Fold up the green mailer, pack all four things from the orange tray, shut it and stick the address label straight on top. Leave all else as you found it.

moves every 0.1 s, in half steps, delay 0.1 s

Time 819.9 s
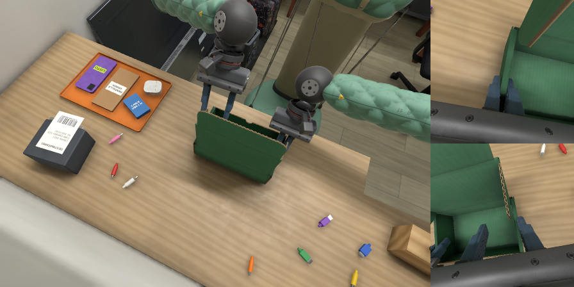C564 R507631336486587454406503533050e455624464 L554658316478584450408500540009e674577289

R502446523518468507500
R507446502518466507500
R510446493517466510500
R508446491516466508500
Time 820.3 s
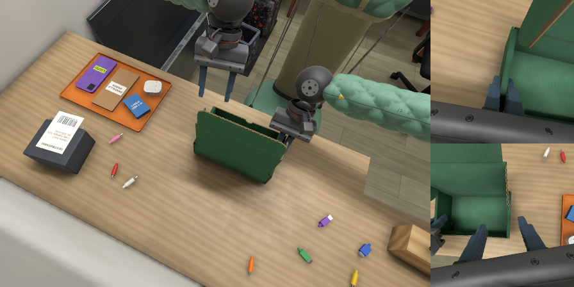C564 R507620339491592462401495510053e452615460 L554658316478584450408500540009e674577289

R510448493514466509500
R510446493514466509500
R510444493514466509503e489440451
R508446491516466508500e481422457
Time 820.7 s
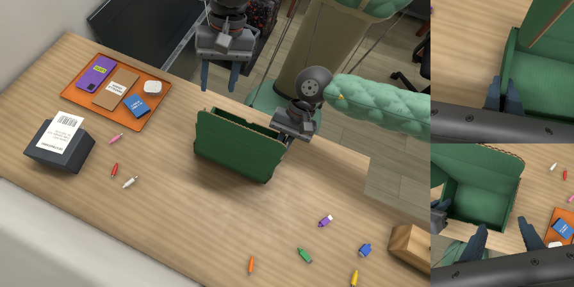C564 R508611337494595469401490488053e450609453 L554658316478584450408500540009e674577289

R508448491516466508500e480414460
R509450488515466506500e485414459
R510458483514466505500e490424463
R510468473514466505500e496432458
